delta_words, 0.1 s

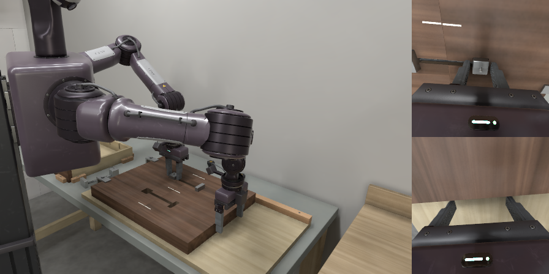R 92 599 851, 0 100 0, 63 0 78, 100. L -105 576 1108, 1 100 1, -77 0 64, 40. Base. Camera 630, 1 35 93, 100 -3 0

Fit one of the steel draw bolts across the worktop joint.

R right 0 tipaway 0 L right 2 up 12 near 1 B500500500
